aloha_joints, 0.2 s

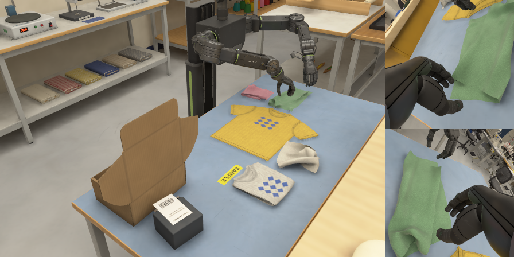R joints 109 46 -120 105 95 -35 7, 534 -121 71, -1 0 -100, 64 77 -1, 33, tips 13 16 104, 18 62 106, 3 62 105, -10 62 102, -23 64 91. L joints 91 44 -99 100 81 -45 14, 556 100 50, 0 0 -100, -69 72 0, 33, tips 12 -17 104, 18 -62 105, 3 -62 105, -11 -62 102, -23 -65 92. Torso joints 613. Base. Camera 1201 -1581 882, -56 63 -55, 76 65 -4
[1.586, 0.766, -1.730, 1.747, 1.407, -0.788, 0.242, 0.41, 0.012, -0.017, 0.104, 0.018, -0.062, 0.105, 0.003, -0.062, 0.105, -0.011, -0.062, 0.102, -0.023, -0.065, 0.092, 1.909, 0.797, -2.090, 1.835, 1.660, -0.612, 0.121, 0.41, 0.013, 0.016, 0.104, 0.018, 0.062, 0.106, 0.003, 0.062, 0.105, -0.010, 0.062, 0.102, -0.023, 0.064, 0.091, 0.613, 0.000, 0.000, 0.000]

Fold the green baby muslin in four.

[1.599, 0.751, -1.746, 1.785, 1.230, -0.835, 0.555, 0.40, 0.012, -0.017, 0.104, 0.018, -0.062, 0.105, 0.003, -0.062, 0.105, -0.010, -0.062, 0.102, -0.023, -0.065, 0.092, 1.946, 0.764, -2.143, 1.831, 1.507, -0.596, 0.401, 0.41, 0.013, 0.016, 0.104, 0.017, 0.062, 0.105, 0.003, 0.062, 0.105, -0.011, 0.062, 0.102, -0.024, 0.064, 0.091, 0.613, 0.000, 0.000, 0.000]
